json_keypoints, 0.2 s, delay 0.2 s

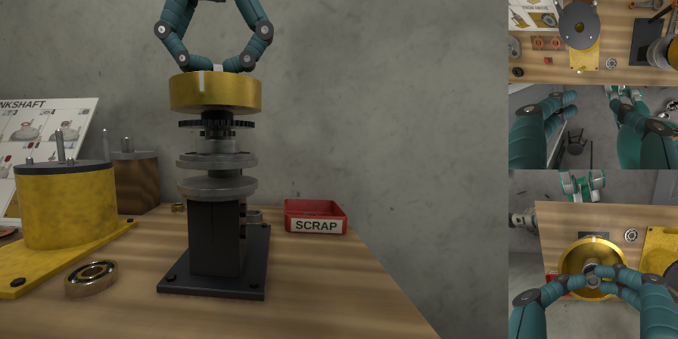R 456 13 240, 1 0 -100, 11 99 0, 11, tips 0 -16 129, 12 9 130, -12 14 130. L 417 251 312, 1 0 -100, -23 -97 -1, 46, tips 0 32 145, 12 -31 146, -12 -31 146. Base. Head -5 8. Camera 188 -8 170, 99 -9 -14, -9 -100 0
{"right": {"points": [455.0, 13.3, 359.8, 454.6, -2.5, 239.9, 458.1, 28.2, 239.8], "thumb": [0.0, -16.4, 129.2], "index": [11.5, 9.4, 130.1], "middle": [-11.5, 13.9, 130.2]}, "left": {"points": [416.1, 250.3, 432.4, 409.2, 218.6, 312.2, 424.3, 282.9, 312.6], "thumb": [0.0, 32.3, 145.0], "index": [11.5, -31.0, 146.3], "middle": [-11.5, -30.8, 146.0]}, "base": [0.0, 0.0, 0.000], "head": [-0.086, 0.138]}

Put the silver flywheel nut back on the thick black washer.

{"right": {"points": [457.2, 11.9, 359.9, 456.6, -3.7, 239.9, 459.8, 27.0, 239.9], "thumb": [0.0, -17.4, 129.2], "index": [11.5, 10.4, 130.1], "middle": [-11.5, 14.9, 130.2]}, "left": {"points": [416.4, 249.9, 432.3, 409.4, 218.2, 312.1, 424.5, 282.6, 312.5], "thumb": [0.0, 32.5, 145.0], "index": [11.5, -31.7, 146.3], "middle": [-11.5, -30.9, 145.9]}}
